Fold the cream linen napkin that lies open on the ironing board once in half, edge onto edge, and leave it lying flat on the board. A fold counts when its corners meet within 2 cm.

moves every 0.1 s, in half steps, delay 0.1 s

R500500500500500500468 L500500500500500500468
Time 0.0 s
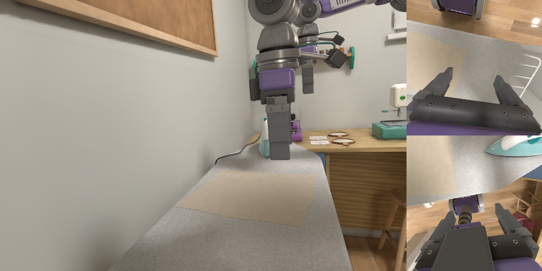C510 R581510452500600500535500594094e655444444 L531529356500600500465500406094e596451325

R490506498500494500500 L495504507500508500500
R473514493500482500500 L485510518500522500500
R453526490500470500500 L475518530500538500500
R439538488500460500500 L467524541500550500500
R434544485500452500500 L462528546500558500500
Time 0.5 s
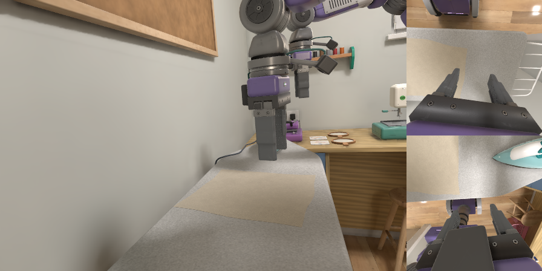C510 R572515450500600500515500599062e646447445 L526532361500600500443500418062e590454329

R432548483500448500500 L461532548500562500500
R432552483500446500500 L464534547500564500500
R436556485500446502500 L466536543500564500500
R440558486500448502500 L467538541500564502500
R445562489500448500500 L469540539502566502500
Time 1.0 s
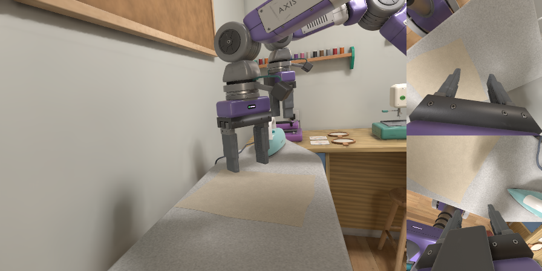C510 R555529445500600500467500594062e628456445 L516541373500600499407500464062e579466336

R449566489500448500500 L472542536502566500500
R453570490500448502500 L474546532500564500500
R459576489500446502500 L477550529500564500500
R465584492500446500500 L482554525500566500500
R473582493500452500500 L485554518500558502500
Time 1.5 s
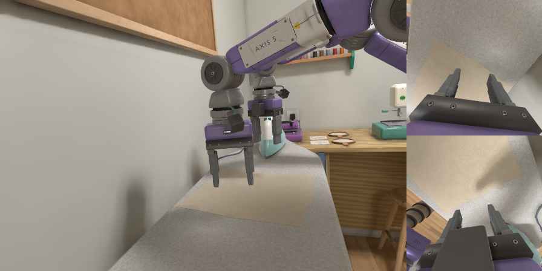C510 R543549443501600500426501567062e615470446 L510554382501600500403501524062e571479342

R483576495500462502500 L490548511500546502500
R492560499500474502500 L495538505502532500500
R498542500500484502500 L499528504502520500500
R498524500 L500516502500510500500
R500510500500498500500 L500506500
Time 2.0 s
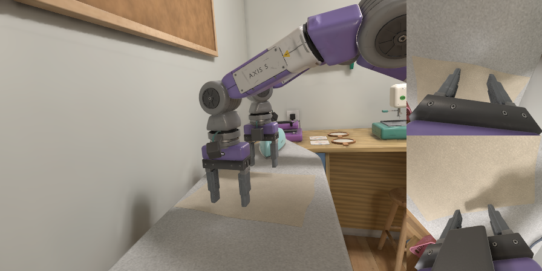C510 R540563442500600499413500549062e610477448 L508563384500600500413500549062e568484343

hold
hold
R500502498500500500504 L500502500500500500504
R500512498502500500500 L500512498
R500522498 L502522498
R498524500 L503524496500498502500
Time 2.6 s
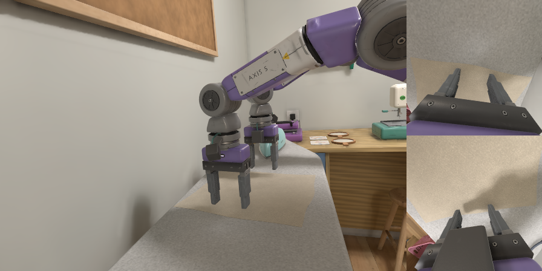C510 R541565442500600500413500549062e609478448 L508565383500600500413500549066e567485343

R498520502 L500520498
R500516502 L500516500
R502514500 L500514500
L500510500
hold
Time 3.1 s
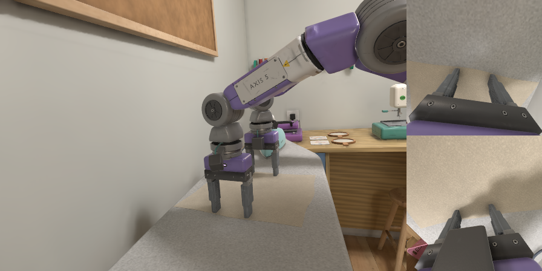C510 R540569442500600500413500549066e608479448 L509569383499600500413499549066e567486343

hold
R500508500500500500490 L500508500500500500490
R500506500500500500490 L500508500500500500490
R500506500500500500490 L500506500500500500490
R500506500502500500490
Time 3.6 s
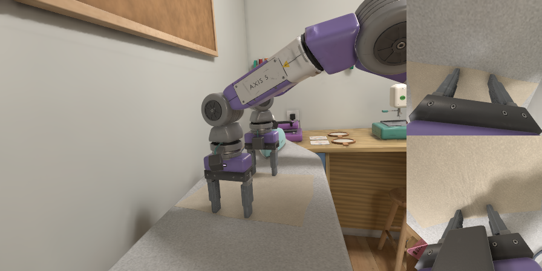C510 R540569442500600500413500549056e608479448 L509569383500600500413500549057e567486343

R500506500502500500490 L498506502500500500490
R500506500500500500490 L498506502500500500490
L500506500500500500490
L500506500500500500490
R498506502502500500490 L500506500500500500490
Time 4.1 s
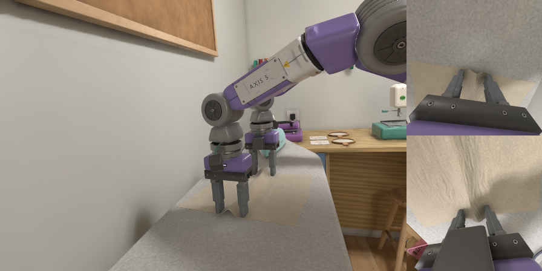C510 R541569442500600500413500549047e608479448 L509569383500600500412500548047e567486343

R498506502500500500490
R498506502500500500490 L498506502500502500490
R498506502500500500490 L498506502500502500490
R500506500502500500490 L498506502500500500490
R500506500500500500490 L500506500500500500490
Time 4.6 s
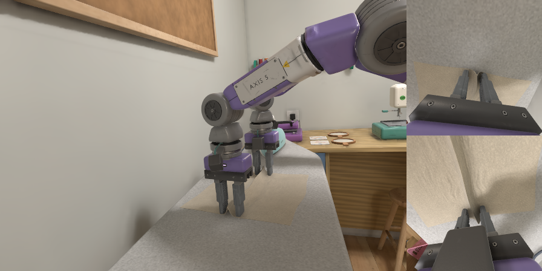C510 R541569442500600500413500549018e608479448 L509569383500600500413500549020e567486343

R498506502500500500491 L500506500500500500490
R498506502500500500491 L500506500500500500491
R500506502500500500495 L498506500500500500495
L498506500500500500495
hold
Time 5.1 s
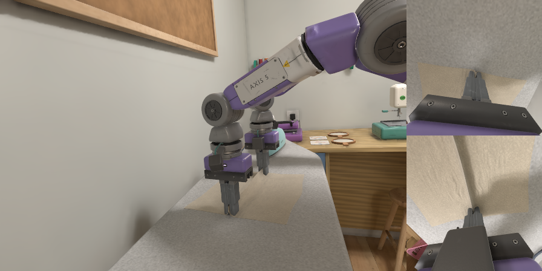C510 R540569442499600500413500549002e608479448 L509569383500600500413499549003e567486343

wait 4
R500496502 L500496500
R500482502 L500482500
R498460502502500500500 L498460502500500502500
R498440502504500503500 L496440501501500504500
R493422503505500507500 L493424503505500507500
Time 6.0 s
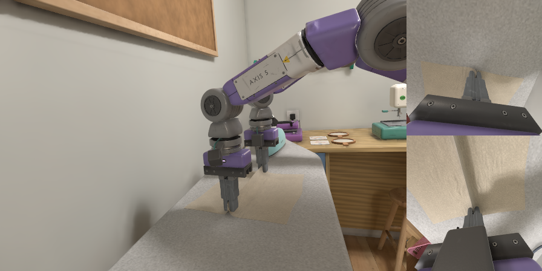C510 R540563442499600501413499549002e610476447 L508563383499600500413499549003e569482342

R489412506506500511500 L487412506506500511500
R485406508510500516500 L485406508508500515500
R482408511511500520500 L482406511511500518500
R473414516513500520500 L473414516513500520500
R462424522513500520500 L462424520512500522500
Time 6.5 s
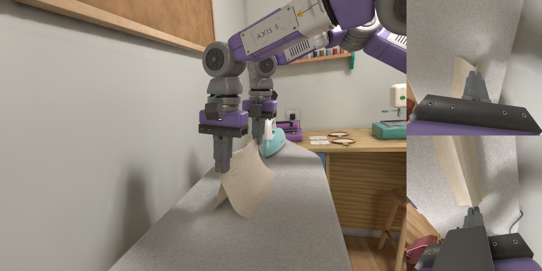C510 R536539444486599508414483548002e618464444 L505539385486599508414484548003e575471339

R451448528511500520500 L449448526511500520500
R444472533509500518500 L442474531509500518500
R446504532508500513500 L446504532506500513500
R457524525 L458524523505500509500
R484534510501500504500 L483534507
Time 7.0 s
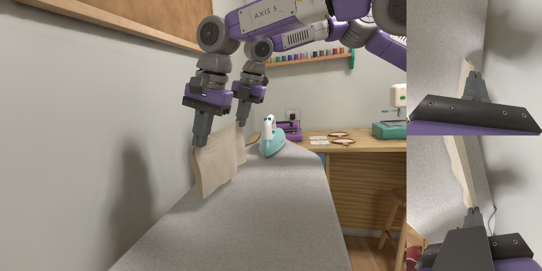C510 R523531451471594517418467546002e614468443 L492531393471594516418467546003e572477345

R511536494 L509536493
R538532480500500500500 L536532478
R556530471 L554532468
R565536464500500498500 L565536462498500498500
R571544461e536468502 L572544459
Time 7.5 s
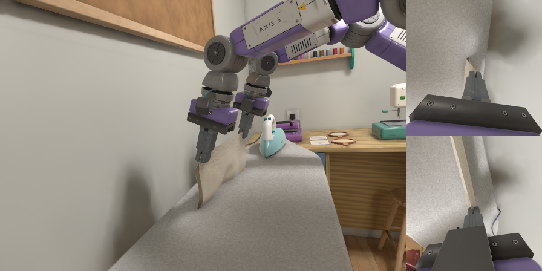C510 R530540448470594517418466546002e620462444 L498541389470594517418466546003e577469335

R574554460498500498500 L572552457498500498500
R574560460 L572560457499500496500
R571564461499500496500 L572564459
R569564463 L567566461498500498500
R564558466499502496500 L563560464498500498500
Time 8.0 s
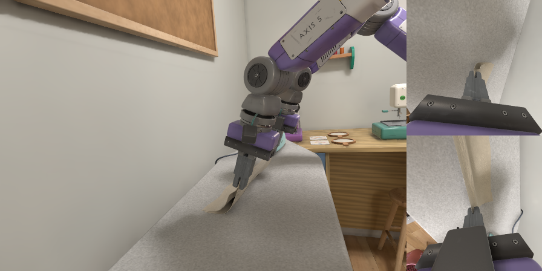C510 R549556437472595516417468546002e625457442 L518556378472595516417468546003e584461327

R560550467 L559550465498500498500
R549538472498500498500 L550538470496500497500
R540526478498500498522 L538526476496500497522
R524514488499500496500 L525512486499500496500
R511504496499500494500 L512502492497500495500
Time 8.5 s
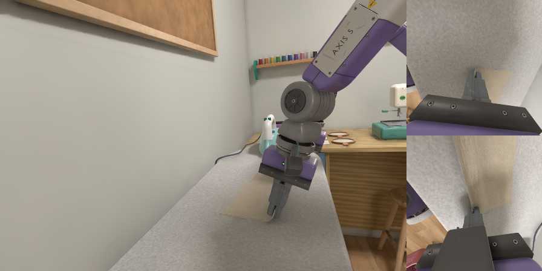C510 R563566429474596515417470547002e626455438 L531566370474596514417470547005e586458326

R507498495495500491500 L507498497495500491500
R509496495494500489500 L509498497494500489500
R513494492489500482500 L515496492489500482500e489512492
R520494487486500475500 L522492488486500475500
R525498486484500473500 L525496486485500471500
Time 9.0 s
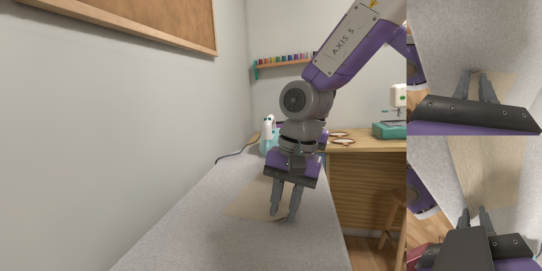C510 R566565428486599508414484549024e626457443 L534565368485599508414483548025e585460324

R523504486486500475500 L524504488486500475500
R518514489490500484500 L517514493492500485500
R512520492 L511520496
R507514497 L505514495
L502506498
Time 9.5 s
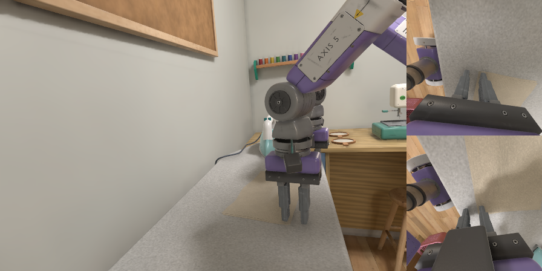C510 R571568425500600500413500549024e623460446 L539568366500600500413500549025e582463325

hold
hold
R498478500 L500478500
R500454500 L500454500
R502424500 L500424500
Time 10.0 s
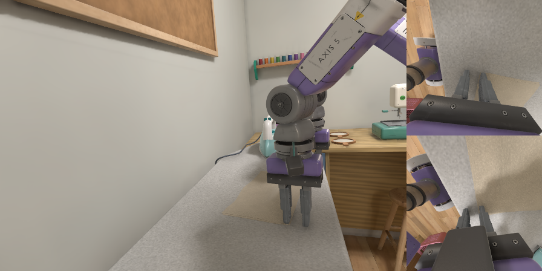C510 R571565425500600500413500549024e626458446 L539565366500600500413500549025e584461325

R502406500 L500406500
R500408500 L500406500
R500424498 L500424500
R498456500 L500458500
L500486500
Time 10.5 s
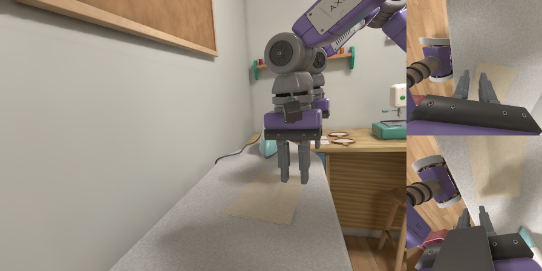C510 R571543425500600500413500549024e635452445 L539544366499600500413499549025e592454322

L500500500
hold
hold
hold
R500500500
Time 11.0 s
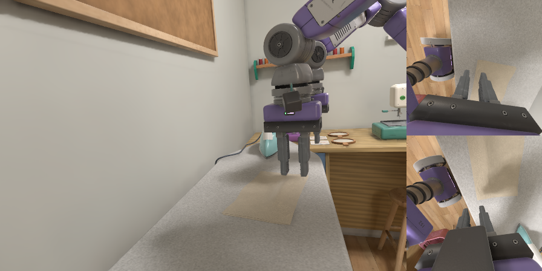C510 R571543425500600500413500549024e635452445 L539543366500600500413500549025e592454322

hold
hold
hold
hold
hold
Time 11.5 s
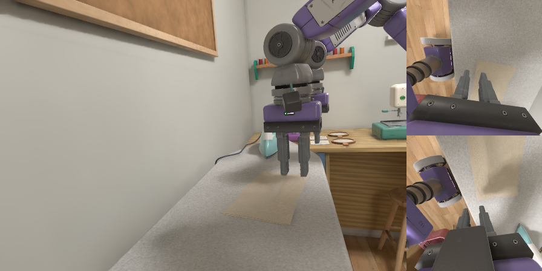C510 R571543425500600500413500549024e635452445 L539543366500600500413500549025e592454322

done
